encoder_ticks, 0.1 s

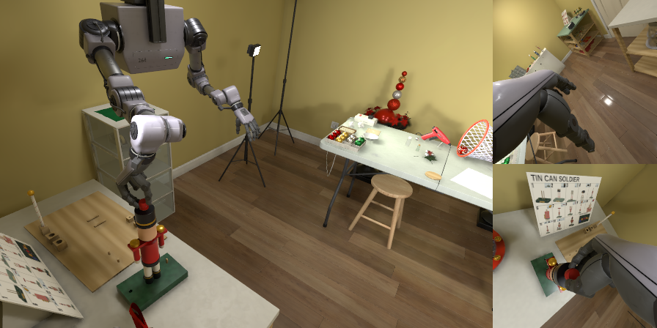R joints 59 5 41 -9 -112 136, 634 -369 357, 27 20 -94, -75 -56 -34, 21, tips 15 28 124, 22 62 125, 5 64 124, -12 43 56, -28 40 51. L joints -38 22 132 0 -52 15, 306 344 239, 10 12 -99, -99 6 -9, 96, tips 15 12 123, 26 -105 124, 5 -106 125, -16 -106 122, -40 -102 103. Torso joints 774. Base. Camera 1290 -635 898, -60 61 -51, 68 73 7
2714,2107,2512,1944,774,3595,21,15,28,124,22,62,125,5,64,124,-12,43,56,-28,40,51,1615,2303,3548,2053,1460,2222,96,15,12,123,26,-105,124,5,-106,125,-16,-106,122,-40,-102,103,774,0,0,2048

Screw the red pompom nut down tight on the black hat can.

2714,2108,2511,1945,775,3593,5,17,39,121,22,57,123,5,59,123,-12,43,56,-27,40,51,1614,2304,3548,2053,1460,2223,96,15,12,123,26,-105,124,5,-106,125,-16,-106,122,-40,-102,103,774,0,0,2048
